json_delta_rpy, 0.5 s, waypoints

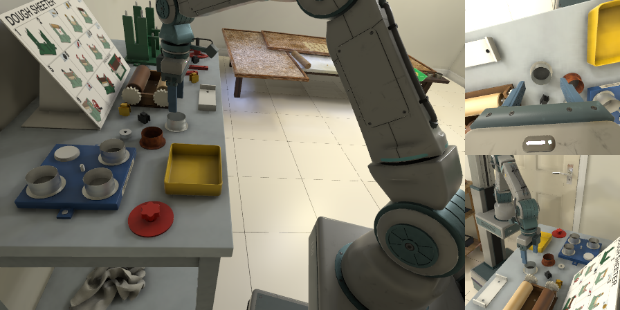R 577 -304 83, 1 1 -100, -17 99 1, 72. Base. Camera 323 329 438, 10 -79 -61, -97 -22 11

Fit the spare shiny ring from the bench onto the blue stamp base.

{"arm": {"position": {"x": -0.3, "y": -1.5, "z": -11.4}, "rotation": {"roll": -0.2, "pitch": -0.1, "yaw": 0.1}}}
